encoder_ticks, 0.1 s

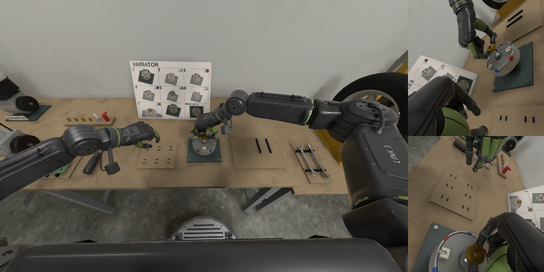R joints 84 32 -95 99 91 -46 -12, 463 -7 882, 0 0 -100, 25 97 0, 14, tips 17 26 107, 18 66 108, 6 45 63, -10 42 56, -22 42 51. L joints 34 73 -44 130 65 -40 -4, 416 197 909, 30 -8 -95, -54 80 -24, 8, tips 15 -31 124, 15 -63 125, 6 -44 74, -10 -40 66, -21 -39 60. Torso joints 390. Base. Head -1 51. Camera 98 0 1352, 62 -1 -78, -2 -100 0
3004,2418,967,3169,3087,1526,1908,14,17,26,107,18,66,108,6,45,63,-10,42,56,-22,42,51,2432,2883,1543,3532,2788,1593,2001,8,15,-31,124,15,-63,125,6,-44,74,-10,-40,66,-21,-39,60,390,0,0,2048,2038,2633

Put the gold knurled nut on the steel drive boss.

3004,2418,966,3170,3081,1529,1909,0,18,35,104,19,55,104,6,45,63,-11,43,56,-22,42,51,2432,2883,1543,3532,2788,1593,2001,8,15,-31,124,15,-64,126,6,-44,74,-10,-40,66,-21,-39,60,390,0,0,2048,2038,2633
